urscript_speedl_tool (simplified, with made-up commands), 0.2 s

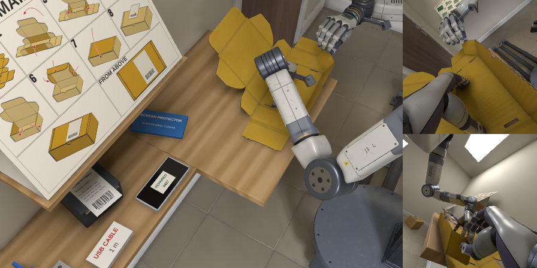R 386 916 1027, -54 57 -62, -37 -82 -43, 32, tips 15 22 125, 21 70 125, 4 69 125, -12 70 122, -27 72 109. L 241 974 916, 0 100 3, -50 3 -87, 96, tips 15 11 123, 21 -104 125, 4 -105 125, -13 -105 122, -28 -102 104. Base. Camera 1809, 0 79 61, 100 0 0

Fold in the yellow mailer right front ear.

right: speedl(in_tool([-0.003, 0.100, 0.109, -0.08, 0.27, -0.19]), a=5)
right: rq_move(175)
right: set_thumb([0.000, 0.000, 0.000])
right: set_index([0.000, 0.000, 0.000])
right: set_middle([0.000, 0.000, 0.000])
right: set_ring([0.000, 0.000, 0.000])
right: set_little([0.000, 0.000, 0.000])
left: speedl(in_tool([0.000, 0.000, 0.000, 0.00, 0.00, 0.00]), a=5)
left: rq_move(26)
left: set_thumb([0.000, 0.000, 0.000])
left: set_index([0.000, 0.000, 0.000])
left: set_middle([0.000, 0.000, 0.000])
left: set_ring([0.000, 0.000, 0.000])
left: set_little([0.000, 0.000, 0.000])
set_base([0.000, 0.000, 0.00])
